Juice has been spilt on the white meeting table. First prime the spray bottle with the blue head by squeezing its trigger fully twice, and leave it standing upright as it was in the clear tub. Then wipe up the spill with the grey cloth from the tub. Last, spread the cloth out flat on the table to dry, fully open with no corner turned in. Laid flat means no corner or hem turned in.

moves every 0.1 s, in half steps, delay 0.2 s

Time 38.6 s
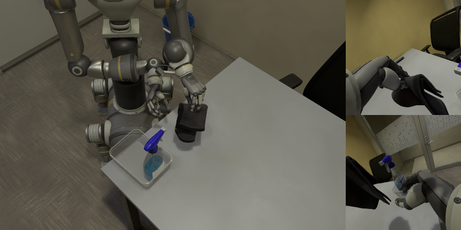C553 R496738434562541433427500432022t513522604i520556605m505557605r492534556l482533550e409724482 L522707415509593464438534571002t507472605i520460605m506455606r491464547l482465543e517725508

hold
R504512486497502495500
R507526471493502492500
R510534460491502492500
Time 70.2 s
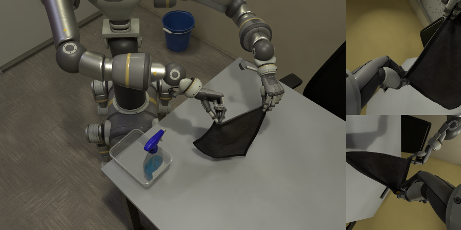C553 R540694393534550420589510545000t514536605i521544606m505540605r492536547l482535543e428660424 L585707415501590457477543588000t513468605i521459605m505462606r492464547l482465543e568686532

R530544467492512498500 L522506483487476485500
R529542470492512498500 L520508486488478486500
R520528479495508498500 L513506490492486491500
R508512493497504499500 L505504497
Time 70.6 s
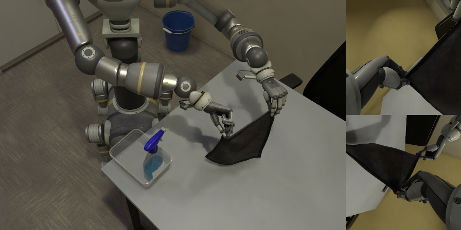C553 R547705385526543414593511534000t514536605i521544606m505540605r492536547l482535543e439668431 L592708411521583448467556576000t513467605i521459605m505462606r492464547l482465543e559700527

L502500499499498498500
hold
R499500498
hold
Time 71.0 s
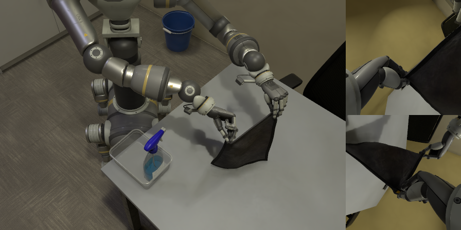C553 R549707383524541412595511531000t514536605i521544606m505540605r492536547l482535543e444671435 L593709410526581447465559573000t513467605i521459605m505462606r492464547l482465543e554705524

hold
hold
hold
hold
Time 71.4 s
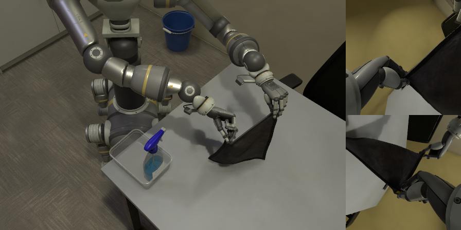C553 R549707383524541412594511531000t514536605i521544606m505540605r492536547l482535543e444671435 L593709410526581447465559573000t513467605i521459605m505462606r492464547l482465543e554705524

hold
hold
hold
hold
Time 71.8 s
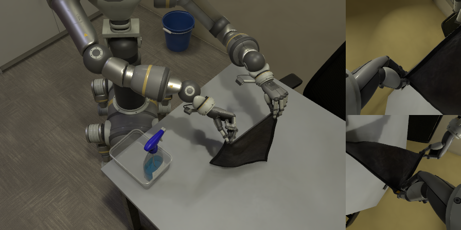C553 R549707383524541412594511531000t514536605i521544606m505540605r492536547l482535543e444671435 L593709410526581447465559573000t513467605i521459605m505462606r492464547l482465543e554705524

hold
hold
hold
hold
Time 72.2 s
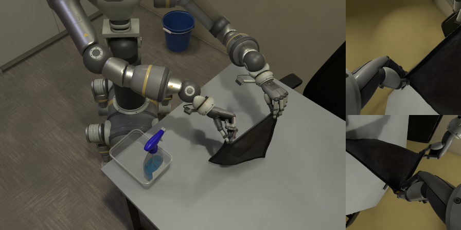C553 R549707383524541412594511531000t514536605i521544606m505540605r492536547l482535543e444671435 L593709410526581447465559573000t513467605i521459605m505462606r492464547l482465543e554705524

hold
hold
hold
hold
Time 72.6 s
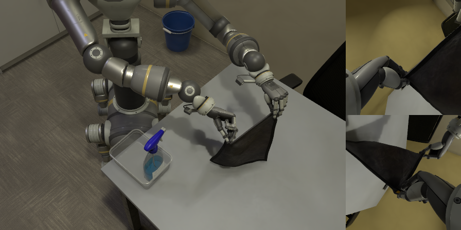C553 R549707383524541412594511531000t514536605i521544606m505540605r492536547l482535543e444671435 L593709410526581447465559573000t513467605i521459605m505462606r492464547l482465543e554705524

hold
hold
hold
hold
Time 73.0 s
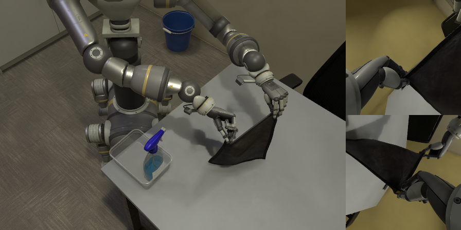C553 R549707383524541412594511531000t514536605i521544606m505540605r492536547l482535543e444671435 L593709410526581447465559573000t513467605i521459605m505462606r492464547l482465543e554705524

hold
hold
hold
hold
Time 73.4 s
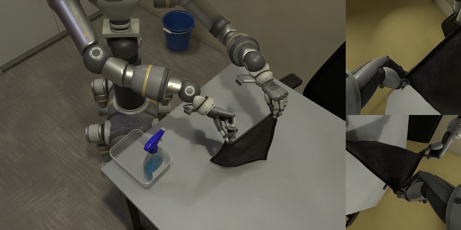C553 R549707383524541412594511531000t514536605i521544606m505540605r492536547l482535543e444671435 L593709410526581447465559573000t513467605i522459605m505462606r492464547l482465543e554705524

hold
hold
hold
hold
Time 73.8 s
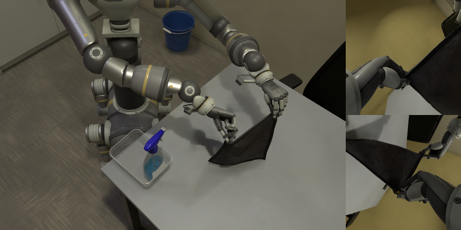C553 R549707383524541412594511531000t514536605i521544606m505540605r492536547l482535543e444671435 L593709410526581447465559573000t513467605i521459605m505462606r492464547l482465543e554705524

hold
hold
hold
hold
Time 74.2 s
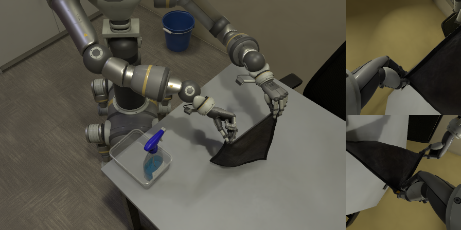C553 R549707383524541412594511531000t514536605i521544606m505540605r492536547l482535543e444671435 L593709410526581447465559573000t513467605i522459605m505462606r492464547l482465543e554705524

hold
hold
hold
hold
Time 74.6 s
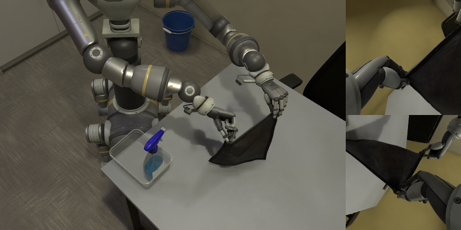C553 R549707383524541412594511531000t514536605i521544606m505540605r492536547l482535543e444671435 L593709410526581447465559573000t513467605i522459605m505462606r492464547l482465543e554705524

hold
hold
hold
hold
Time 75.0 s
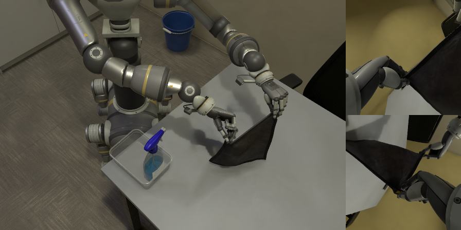C553 R549707383524541412594511531000t514536605i521544606m505540605r492536547l482535543e444671435 L593709410526581447465559573000t513467605i522459605m505462606r492464547l482465543e554705524

hold
R486508520 L488508523
R474516543501500502500 L473518545
R464520555504500502500 L465522556
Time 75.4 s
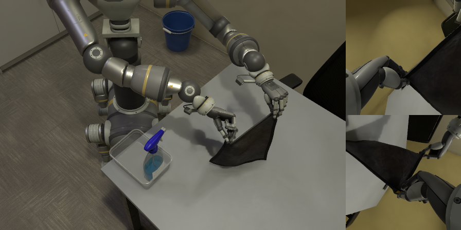C553 R549707384524541412594511531000t514536605i521544606m505540605r492536547l482535543e444671435 L593709411526581447465559573000t513467605i522459605m505462606r492464547l482465543e554705524

R464520555504498502500 L465522556
R464524557506496503500 L465526559
R460528559510494506500 L464528562
R460532559511492507500 L462532563
